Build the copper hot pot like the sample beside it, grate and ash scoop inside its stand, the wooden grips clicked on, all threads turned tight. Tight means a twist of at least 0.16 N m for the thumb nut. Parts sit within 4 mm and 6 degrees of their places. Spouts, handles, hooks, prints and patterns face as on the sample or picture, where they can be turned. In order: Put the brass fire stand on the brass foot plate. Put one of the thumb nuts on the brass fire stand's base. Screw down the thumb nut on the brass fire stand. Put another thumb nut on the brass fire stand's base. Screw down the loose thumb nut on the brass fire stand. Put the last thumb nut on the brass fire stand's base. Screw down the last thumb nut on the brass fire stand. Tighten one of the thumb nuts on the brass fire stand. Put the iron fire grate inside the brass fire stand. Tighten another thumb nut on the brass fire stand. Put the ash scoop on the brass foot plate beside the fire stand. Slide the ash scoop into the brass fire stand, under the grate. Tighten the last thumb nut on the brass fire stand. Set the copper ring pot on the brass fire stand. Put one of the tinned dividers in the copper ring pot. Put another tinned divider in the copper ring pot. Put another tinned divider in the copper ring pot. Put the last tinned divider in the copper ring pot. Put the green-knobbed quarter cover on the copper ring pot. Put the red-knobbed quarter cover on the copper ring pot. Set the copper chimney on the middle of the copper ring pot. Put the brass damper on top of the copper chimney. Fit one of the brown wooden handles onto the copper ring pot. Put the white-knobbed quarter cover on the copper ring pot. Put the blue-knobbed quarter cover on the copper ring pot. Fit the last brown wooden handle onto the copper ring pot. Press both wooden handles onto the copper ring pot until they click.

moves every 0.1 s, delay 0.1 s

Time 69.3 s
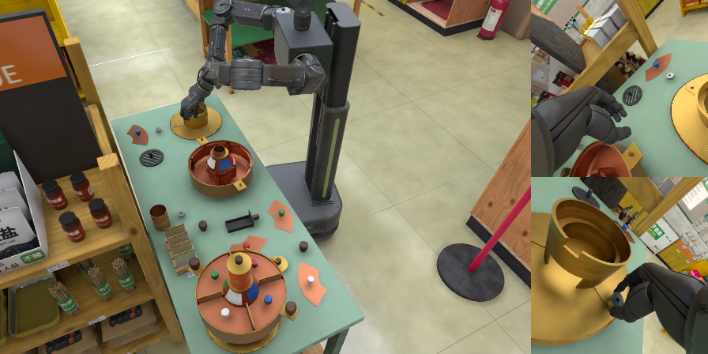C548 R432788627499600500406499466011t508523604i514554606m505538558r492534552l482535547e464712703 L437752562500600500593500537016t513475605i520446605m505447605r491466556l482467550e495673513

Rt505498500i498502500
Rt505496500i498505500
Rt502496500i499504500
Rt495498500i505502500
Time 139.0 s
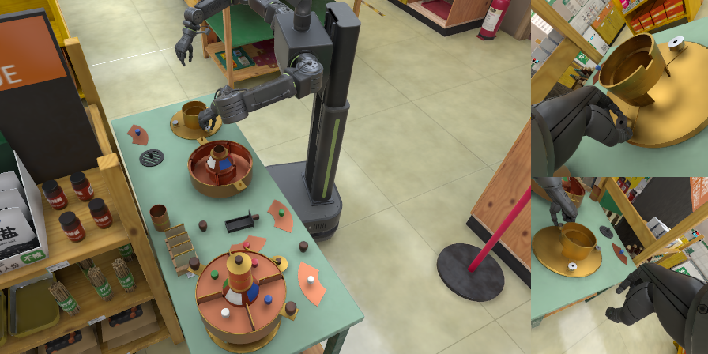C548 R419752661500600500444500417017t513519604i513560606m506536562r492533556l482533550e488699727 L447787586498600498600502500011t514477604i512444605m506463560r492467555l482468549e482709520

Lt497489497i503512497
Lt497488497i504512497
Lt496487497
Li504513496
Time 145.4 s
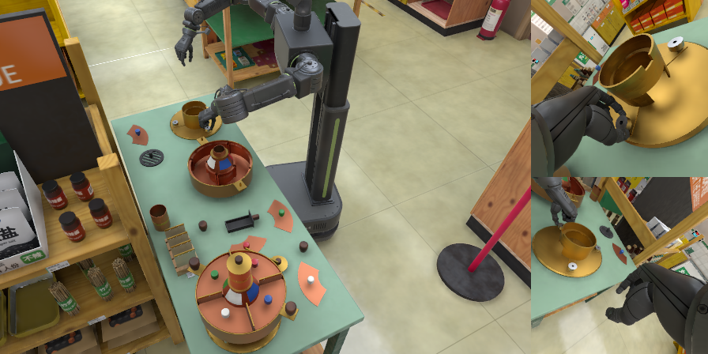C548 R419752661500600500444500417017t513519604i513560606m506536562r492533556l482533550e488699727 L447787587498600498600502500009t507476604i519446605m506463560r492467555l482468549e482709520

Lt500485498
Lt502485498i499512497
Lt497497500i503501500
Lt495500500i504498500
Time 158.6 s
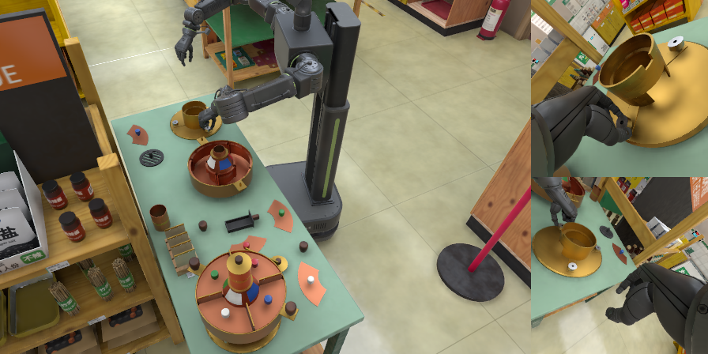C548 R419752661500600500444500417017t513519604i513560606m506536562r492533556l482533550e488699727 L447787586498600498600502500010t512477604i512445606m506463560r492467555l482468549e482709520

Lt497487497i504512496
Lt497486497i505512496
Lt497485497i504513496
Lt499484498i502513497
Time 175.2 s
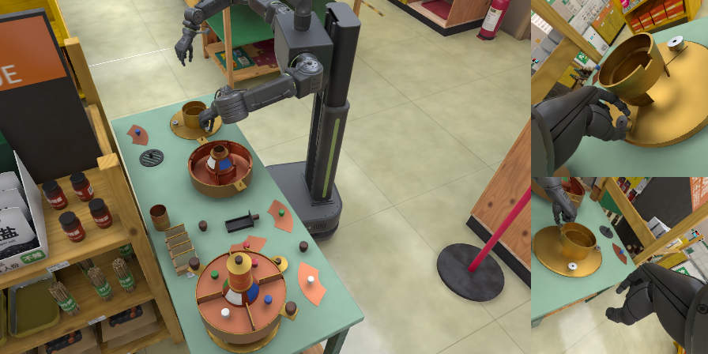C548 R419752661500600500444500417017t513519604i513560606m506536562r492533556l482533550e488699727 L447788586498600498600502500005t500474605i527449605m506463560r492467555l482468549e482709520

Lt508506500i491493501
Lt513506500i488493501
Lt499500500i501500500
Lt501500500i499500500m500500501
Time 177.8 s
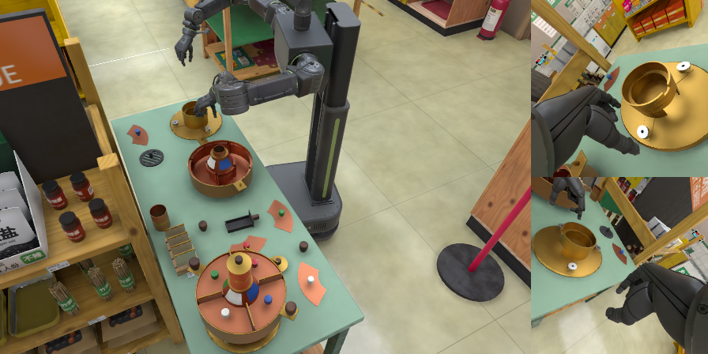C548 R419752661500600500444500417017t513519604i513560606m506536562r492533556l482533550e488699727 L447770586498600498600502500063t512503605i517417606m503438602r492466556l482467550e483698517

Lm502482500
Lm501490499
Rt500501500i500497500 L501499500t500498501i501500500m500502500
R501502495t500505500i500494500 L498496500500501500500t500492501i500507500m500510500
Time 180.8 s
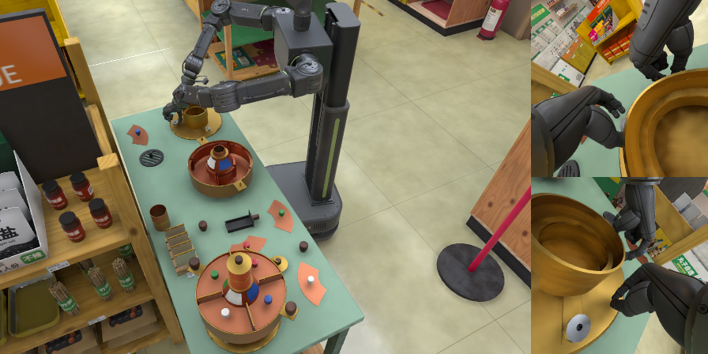C548 R417788622500600500432500427000t513533604i515542605m506537557r492534551l482534546e462711699 L410786596500600500592500461033t513484605i520438606m505438605r491466556l482467550e475709534

R501508499
R502506499
R502507500t501508498i501492498 L501500500
R502508500t502514495i502487495m500500499r500501499l500500499
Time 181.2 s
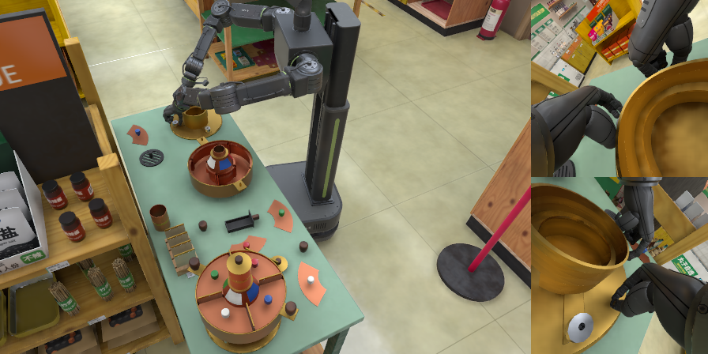C548 R417790622500600500432500427000t512533604i515542605m506537557r492534551l482534546e462713699 L410788596500600500592500461033t513484605i520438606m505438605r491466556l482467550e475711534

Rt502515495i502486494m500500498r500501498l500500498
R501508500m500500497
Rt503515495i503485494r500500498l500501498
Rm500501498r500501498
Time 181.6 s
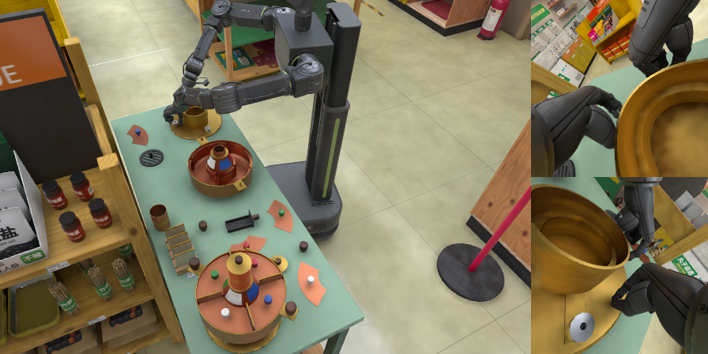C548 R417790622499600500432500427000t511534604i514541605m506537555r492535549l482534545e462713699 L410788596500600500592500461033t513484605i520438606m505438605r491466556l482467550e475711535

hold
Rt502509498i501493498m500501500
Rt503511497i502492497m500500501r500500501l501499501
Rt503515494i502487494
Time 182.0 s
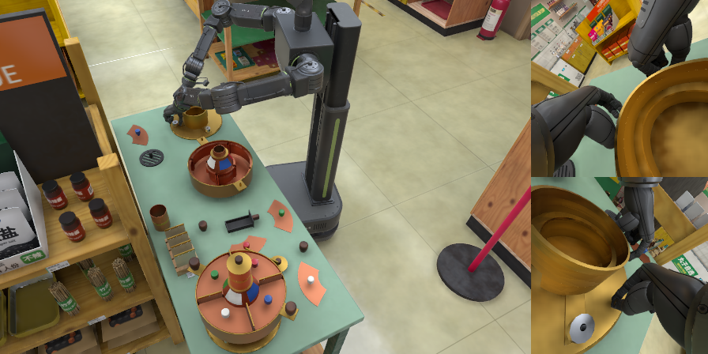C548 R417790621500600500432500427000t511534604i514541605m506538554r492536548l482535543e462713698 L410788596500600500592500461033t513484605i520438606m505438605r491466556l482467550e475711535

Rt503515494i502486494m499500500r499500500l501500500 L499501500
Rt503512495i500489495l500500499
Rt503513496i501488495r500500499
Rt503512495i501489495
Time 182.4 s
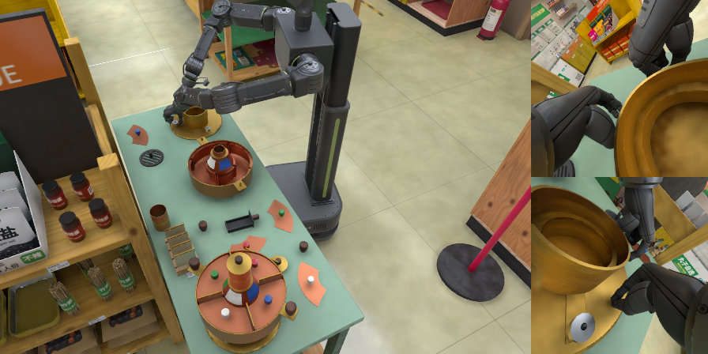C548 R417790621500600500432500427000t511535604i515541605m505538554r491536548l482534543e462713698 L410788596500600500592500461033t513484605i520438606m505438605r491466556l482467550e475711535

Rt503513495m501500500
Rt502503499i501500500m501500501r500500501l500500501
Rt502506498i501498499m500499503r500499503l500500502
Rt502507497i502496498l500499503
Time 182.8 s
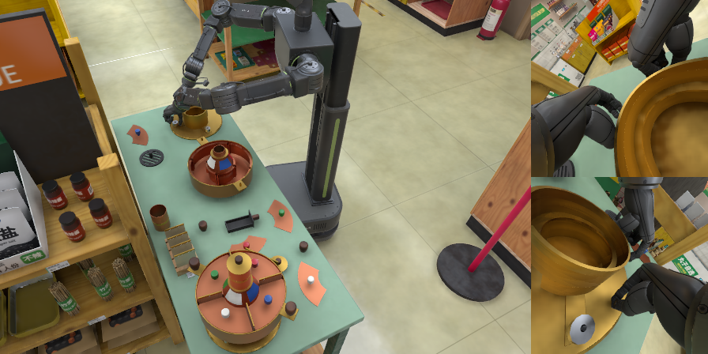C548 R417790621500600500432500427000t510534604i515541605m506538555r492536548l482534544e462713698 L410788596500600500592500461033t513484605i520438606m505438605r491466556l482467550e475711535

Rt503515494i503487494m500500501r500500501l500500501 Lt500498500i500503500m500502500
Rm500500498r500501498l500501499 Lt500495500i500506500m500505500
Lt500495500i500506500m500505500
Rt503516494i503488494m500500498l500501498 Lt500495500i500506500m500505500
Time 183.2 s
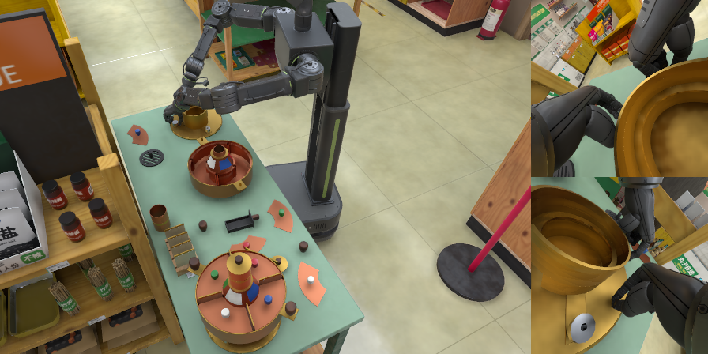C548 R417790621500600500432500427000t510534604i514540604m505537555r492536549l482535545e462713698 L410788596500600500592500461026t513481605i520442606m505441605r491466556l482467550e475711535

Rm500501498r500500498 Lt500496500i500506500m500505500
Rt504516495 L500500500t500501500i500506500m500505500
Ri503487495 Lt500501500i500502500m500503500
Rt504516495 Lt500491498i499505498m500503498r500500499
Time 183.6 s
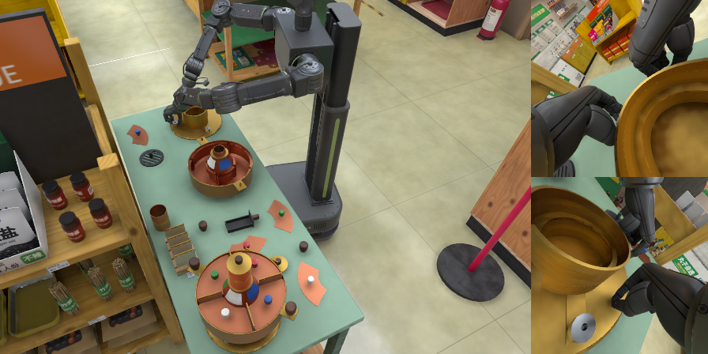C548 R417790621500600500432500427000t510534604i514540604m505538553r492536547l481535543e462713698 L410788596500600500592501461020t513479605i520447606m505446606r491466556l482467550e475711535

Lt501482495i499509496m500507496r500500497l500500498
Rt503507498i501495498r500500501 Lt502475491i498513495m500511495l501500498
Rt503504499i500499500m500499503r500499503l501499502 Ll501500498
Rt503509498i501494498m500499505r500499504l501498503 Lr500500498l501499498
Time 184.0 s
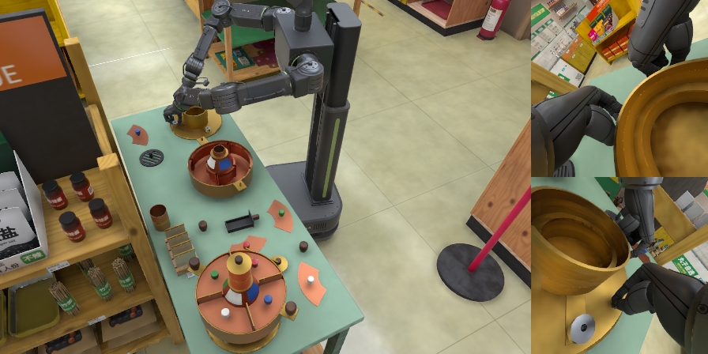C548 R417790621500600500432500427000t510534604i514541605m505538553r492536548l481535543e462713698 L410788596500600500592500461017t513476604i520448605m506447605r491467553l482467548e475711535

Rt504517494i503485493m500500502r500500501l501499501 Lm499511495r500500498
Rm500500499r499501499l500501499 Lr500500498l500500498
Rt503511496i502491496l500501499
Rt504515493i503487494m500500498r500500498l500501499 Lr500500498l500500498
Ri503488494m500501498r500500498l500500499
L500500500500503499500r500499498l500499498
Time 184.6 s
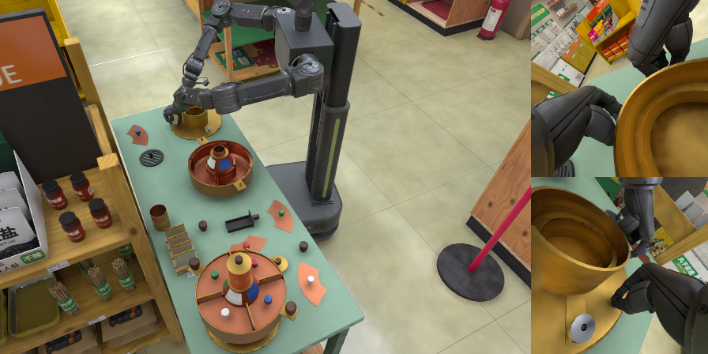C548 R417790621500600500432500427000t510535604i515540605m505537555r491536549l482535544e462713698 L410788596500600500592500461016t513476604i520448605m505447605r492467550l482467545e475711535

Rt503514494r500501499l500500499 L500500500499510499500
Ri503489495m500500499 L500500500499517499500
Rt503513494i503490495 L500500499500522500500e500497499
L500500499500524500500t500478492i498513495r500499499l500499499
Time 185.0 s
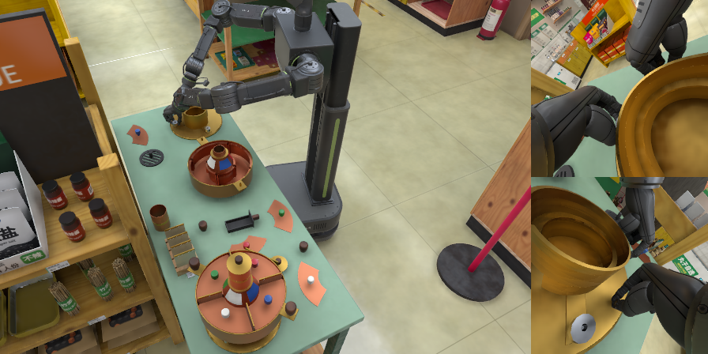C548 R417790621500600500432500427000t510534604i514540604m505538553r492536547l482535543e462713698 L410788596501600500588499453016t514476604i520448605m505447605r492466548l482466543e475711535

L500500500500525501500
Rt505513495i503490495 L500500500500525501500
Rt505514496 L501499500500525500500t495478492i498514495m500509496r500499499
L501499500501523500500
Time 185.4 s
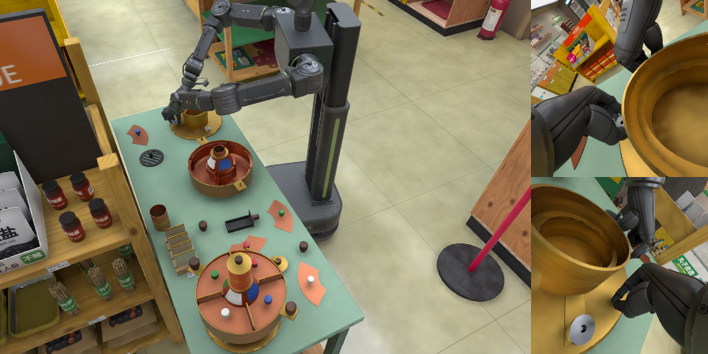C548 R417790621500600500432500427000t508535602i515539603m505538553r492536547l482535543e462713698 L410788596500600500571500430016t518476604i520447605m505448604r492465548l481465542e476714534

Ri503490495 L501500500501516500500t493477491
Rt506514495i503489495
hold
Lt491477491
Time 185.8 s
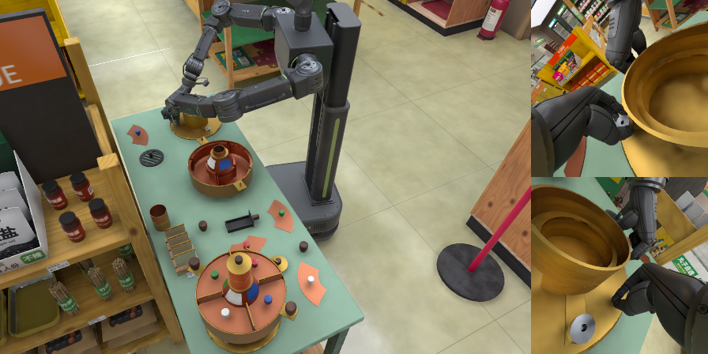C548 R417790621500600500432500427000t508536603i515539604m505538553r492536547l482535543e462713699 L410788596500600500558500419016t518476604i520447606m505448604r492464547l481465542e477718533

Ri502488495
hold
Rt506514495 Lt490477491m500508497
Rt505507499i500495498
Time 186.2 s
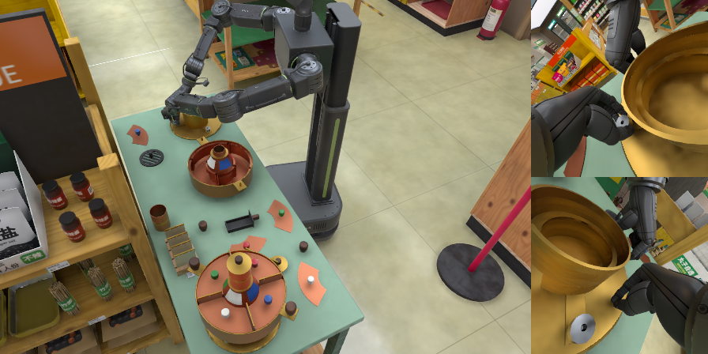C548 R417790621500600500432500427000t508537603i515538604m505538553r492536547l482535543e462713698 L410788596500600500558500419016t518476604i520447606m505448604r492464547l481465542e477718533

Rt505506499i500497499m500499502r500499502l501500502 L501500500499506500500
Rt505503500i500499500m500499504r500499503l501499503 L501500500500513500500t490477491
Rt505501500i499500500m500499505r500498504l501499504 L501500500500514500500
Rt505502500i500499500m500500505r500499504l500499503 Lt489477491
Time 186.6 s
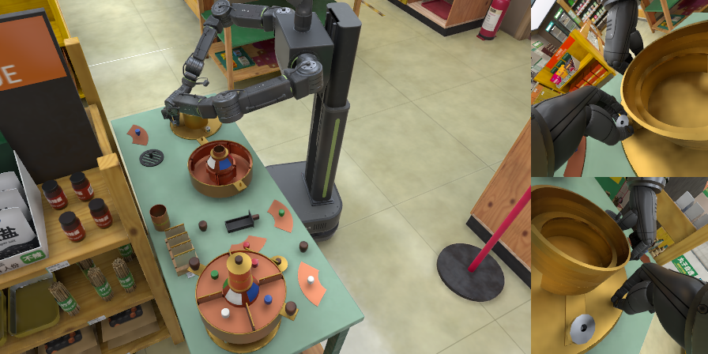C548 R417790621500600500432500427000t508536604i515540605m505537555r492535549l482534545e462713698 L410788596500600500555500416016t517476604i520447606m505448605r492464547l481465542e477719534

Rt505507499i501494498
Rt505513496i502488495m500500499r500500499l500500499
Rt505510497i501491496
Rt505499501i499502501m500500499r500500499l500500499
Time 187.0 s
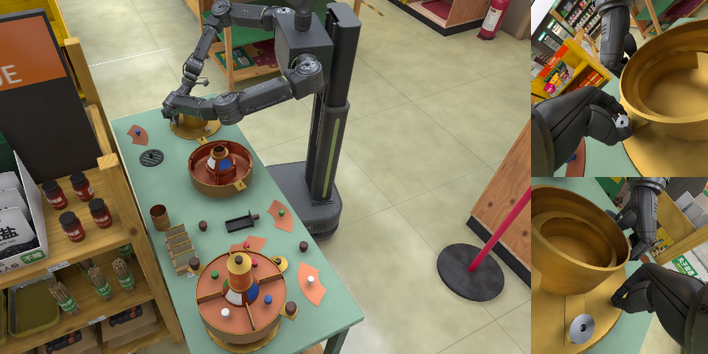C548 R417790621500600500432500427000t508537604i515540605m505537559r492534552l482534547e462713698 L410788596500600500548500412017t514477604i520447606m505448605r492464547l481465542e477721534

Rt505499501m500500502r500500502l500500502
Ri499503501m500500503r500500503
Rm500500503r500500503l501499503
Rt505506498i501494498l501499501
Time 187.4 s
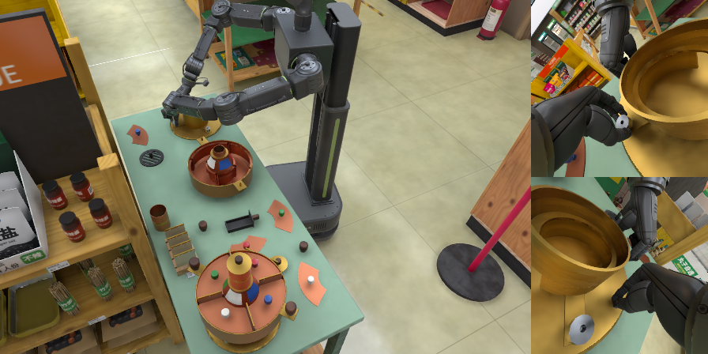C548 R417790621500600500432500427000t508536604i514542605m505537560r492534554l482533549e462713698 L410788596500600500548500412017t512476604i520447606m505448605r492464547l481465542e477721534

Rt505509497i501491496m500500499r500500499l500500499
Rt505507498i501493497m500500498r500500498 L501500500500503500500
Rt506513495i502488495m500500498r500500498 L501500500500509500500
Rt506515494i502487494m500500497r500500498l501501498 L501500501500513500500
Ri502487494r500500498 L501500501500512500500
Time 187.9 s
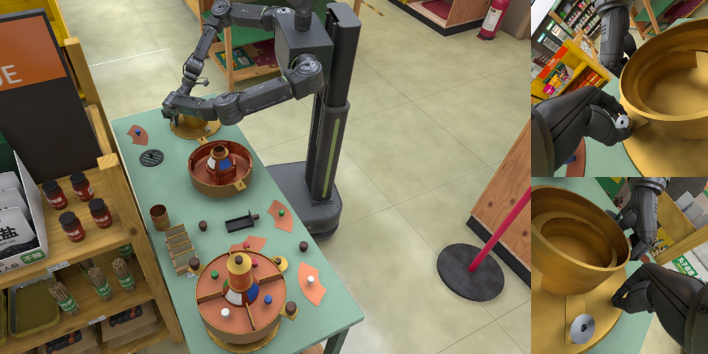C548 R417790621500600500432500427000t508537604i515540604m505537559r492534552l482533548e462713698 L410788596500600500546500411017t512476604i520447606m505448605r492464547l481465542e477722535

Rt505498501i498504501r500501498l500501498
Rt505499501i499502501m500500501r500500501l500500501
Rt507511496i502490495m500500501r500500501l500499501
Rm500500498r500501499l500500499
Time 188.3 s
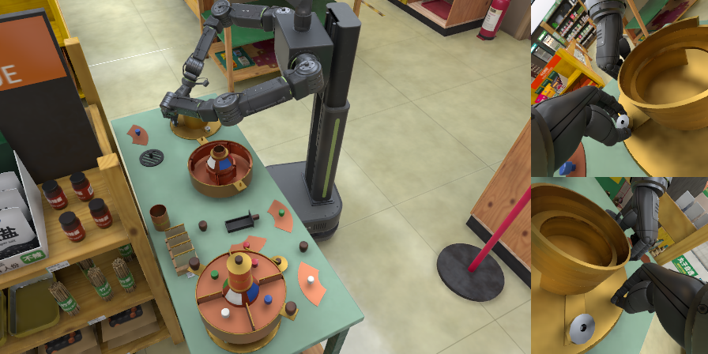C548 R417790621499600500432500427000t507540602i515537603m505537557r492535551l482534546e462713698 L410788596499600501537501407016t512476604i519447606m505448605r492464547l481465542e477723536

Rt506502500i500499500r500501498
Rt507511496i502491495
Rt506497502i499504501 L500500500500500500500
Rt506496502i499505502m500500503r500499502l501499502
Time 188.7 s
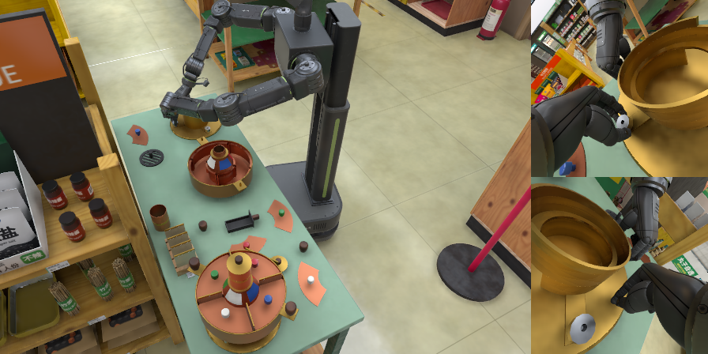C548 R417790621499600500432500427000t507540602i515537603m505537555r492535550l482534545e462713699 L410788596499600501537501407016t512476604i519447606m505448605r492464547l481465542e477723536

Rt507511496i502490495m500500501r500500501l500500501
Rm500500499r499500499l500501499
Ri502490495l500500498 Lt496479492i499514495m500507497
Rm500500498r500500498l500501498 Lt497489497i500507498m500503499
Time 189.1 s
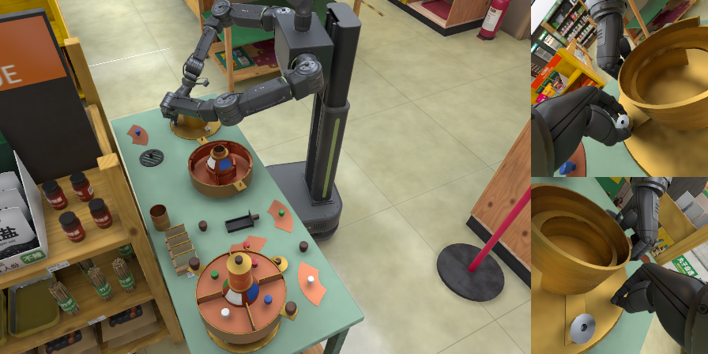C548 R417790621499600500432500427000t507541602i515536603m505537556r492535550l482534546e462713699 L410788596499600501538501407016t512476604i519447606m505448605r492464547l481465542e477723536

Rm500500498r500501498 Lt499500500i499500500m500499500
Rm500500498l500501499 Lt499501500i499499500
Rl500500499 L501500500t499501500i499498500m500498500
Rm500501498r500501499 Lt499501500i500498500m500497500
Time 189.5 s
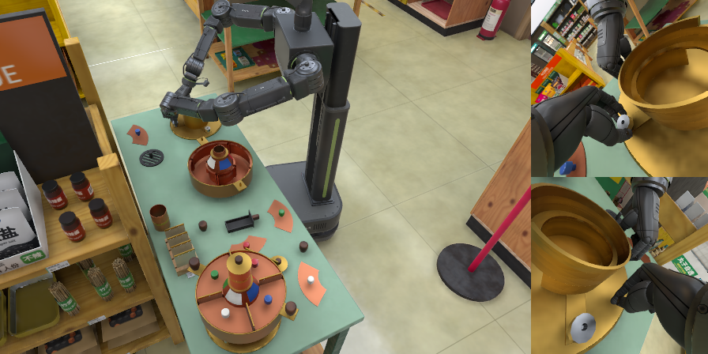C548 R417790621499600500432500427000t507541602i515536603m505537554r491536548l482535543e462713699 L410788596499600501537501407020t513479605i519445606m505447605r492464547l481465542e477723536

Lt499503500i500497500m500496500
Lt500507499i500493499m500491500r500502502l500500502
Lt500505499r500502505l500501503
Lt501502500i501496500r500501504l501502505
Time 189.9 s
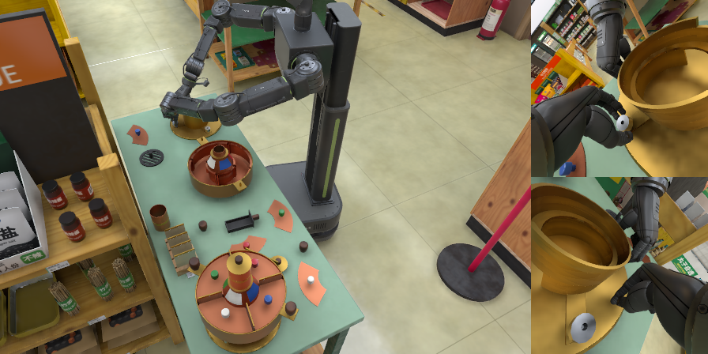C548 R417790621499600500432500427000t507541602i515536603m505538553r492537547l481535543e462713699 L410788596499600500537501407031t512483604i519440605m505440605r492466548l481465543e477723536

Ll501503504
Lr500500502l501501504
Ll500500503
Lr500500502l500500501
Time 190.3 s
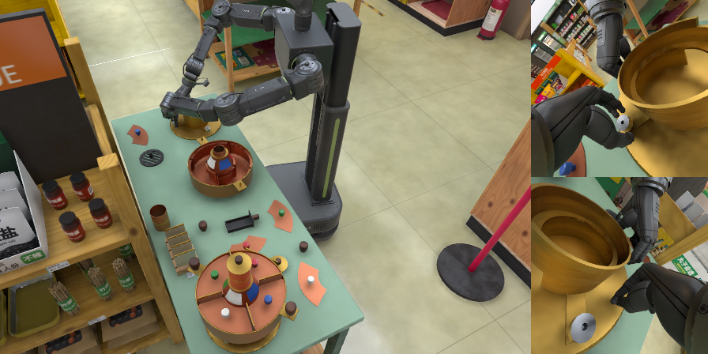C548 R417790621499600500432500427000t507541602i515536603m505538553r492537547l481535543e462713699 L410788596499600500537501407034t513484604i520437606m505437605r492466553l482467549e477723536

Lr500500502l500500501
hold
Lr500500502
R500504501 L500499500
R500495501 L501493500500501499500
R500483504 L500486498499500499500
R501469512 L498478491499496500500
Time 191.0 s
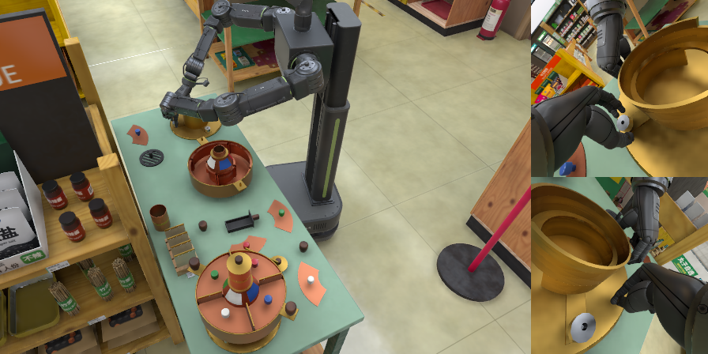C548 R417790622500600500432500427000t507541602i515535603m505538553r492537547l481535543e462712699 L410787596500600500537500407034t513484604i520437606m505437605r492466556l482467550e477723536

R503457522 L496473481500491500500
R504451534 L492476468500485500500
R504449543 L488481458500481500500
R503449550e531474539 L485489452500478500500e507487479
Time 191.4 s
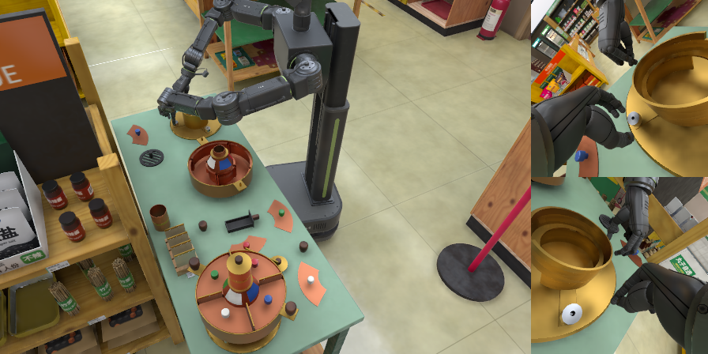C548 R417779627499600500432500427000t507541602i515535603m505538553r492537547l481535543e466707706 L408780591500600500544500410034t513484604i520437606m505437605r492466556l482467550e477718531

R503450553500500499500e535478539 L484493450500476500500
R503452554t507506498i501496498m500500499r500500499l500501499e537483537 L484496450500476500500
R504455552t507500501i500502501m500499500 L484496450500476500500
R503462547t506500501m500499502r500499501l501499501 L484498449500476500500
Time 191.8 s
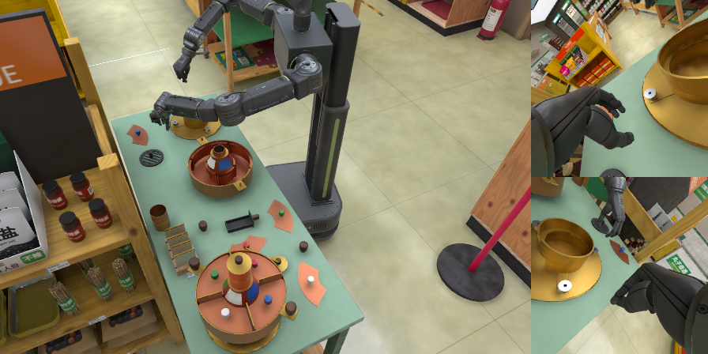C548 R418763644500600500432500427000t507541602i516535603m505538552r492537547l481535543e477699718 L402778576501600500565500424034t513484604i520437606m505437605r492466556l482467550e480714524

R503471540m500499503r500499503l501499503 L484499449500476500500
R502482530t505500500i500501500m500499503r500499503l501499503 L484501451500477500500
R502491521t504496501i500505501m500499505r500499504l501499504 L485502454500479500500
R501497512t505500500i501501501r500499504 L488504460499482500500
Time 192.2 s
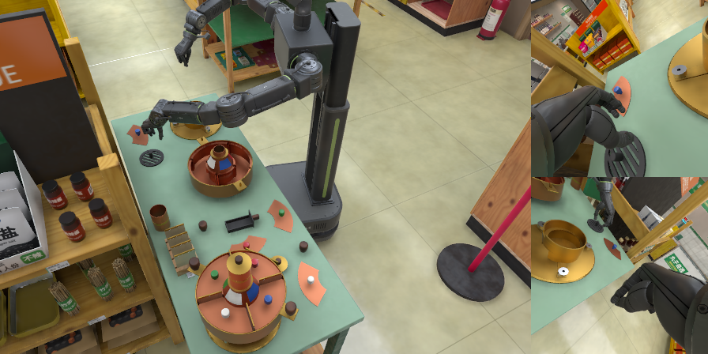C548 R419753657500600500432500427000t507540603i516537604m505537555r492535549l482534545e487698726 L397777560501600500583499444034t513484604i520437606m505437605r492466556l482467550e482713521

R501499505i501500501m500500502r500499502 L491506467499485500500
Rt504501500l500500499 L494507476499489500500
Rm500500499r500500499l500500499 L496508484500492501500
Rt503496501i500505501m500500501r500500501l500500501
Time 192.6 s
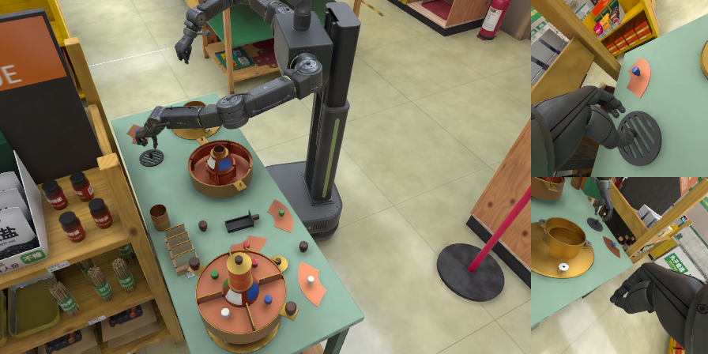C548 R419752661500600500432500427000t508540602i517537604m505537558r492534552l482533547e489699728 L393779548501600500592499460034t513484604i520437606m505437605r492466556l482467550e482713520

Rm500500502
Rt503498501m500500503r500500502l500500502
Ri500503501
hold
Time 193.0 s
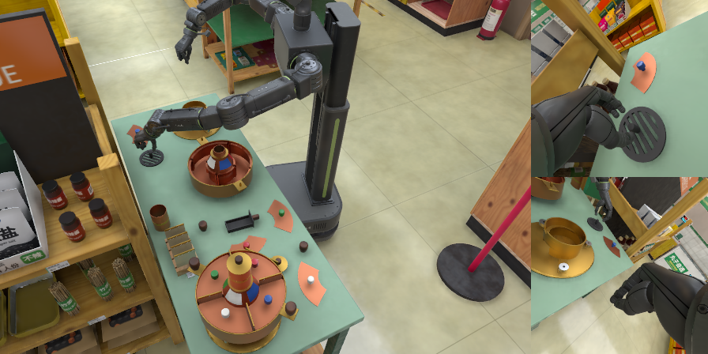C548 R419752661500600500432500427000t508538603i517537604m505536561r492534554l482533549e489699728 L392781546501600500593500463034t513484604i520437606m505437605r492466556l482467550e482714520

Ri501504501
hold
Ri500505502r500500501
R501499498 L503499500
Rt502498500
Rt502499500i500502501
Rt502500500i501500500r500500499
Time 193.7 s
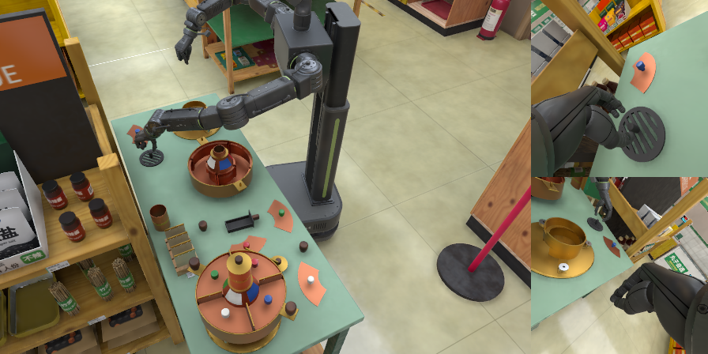C548 R419752660500600500432500427000t508539602i517539604m505536561r492534555l482533549e489699727 L392781547501600500593500463034t513484604i520437606m505437605r492466556l482467550e482714520

Rt502501500i501500500m500500498r500500498l500500499
Rr500500498l500500498
Rm500500498r500500498 Lt500499500i500502500
Rt502500500m500500498r500500498 L501500499t500495500i500506500m501504500
L501503499
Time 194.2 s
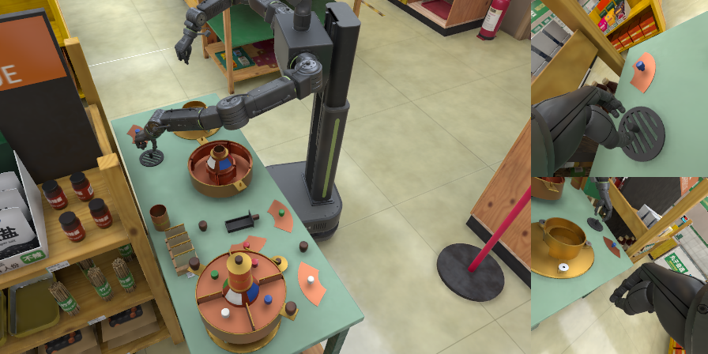C548 R419752660500600500432500427000t508539602i518538604m505537559r492534552l482533547e489699727 L392780546501600500593500463031t513483604i520440606m505438605r492466556l482467550e482714520

Rl500500499 L502507499t500496500m500504500
L502511499499500500500t500497499i499503499m500501500
L502513499t501489498i499506499m500505499r500500498l500500499
L501513499t500498500i500501500m500501500r500500499l501500500
